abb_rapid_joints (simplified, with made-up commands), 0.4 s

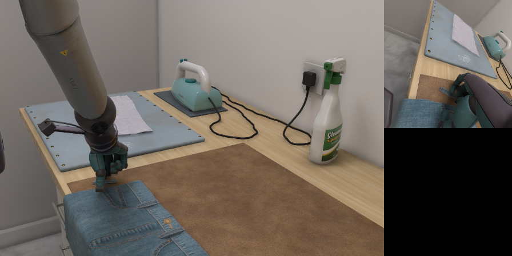R joints 76 56 45 131 -24 6 -72, 348 -66 7, -3 -5 -100, 65 76 -6, 24, tips 17 20 107, 17 74 107, 6 44 74, -10 40 66, -21 39 59. Torso joints 746. Camera -77 -815 487, 63 68 -37, 74 -68 1
MoveAbsJ [75.5,56.5,44.9,130.8,-23.7,6.1,-71.7], v10, fine, tool0;
g_MoveTo 23.8;
Set_thumb [16.7,19.8,106.6];
Set_index [16.8,73.6,107.5];
Set_middle [6.5,43.6,73.8];
Set_ring [-9.7,40.1,65.8];
Set_little [-21.0,38.7,59.3];
Set_torso [746.5];

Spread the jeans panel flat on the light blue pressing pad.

MoveAbsJ [74.7,57.8,43.4,130.3,-24.4,5.0,-72.2], v30, fine, tool0;
g_MoveTo 23.9;
Set_thumb [16.7,19.4,106.4];
Set_index [16.8,73.6,107.4];
Set_middle [6.5,43.6,73.9];
Set_ring [-9.8,41.0,65.1];
Set_little [-20.7,38.6,59.2];
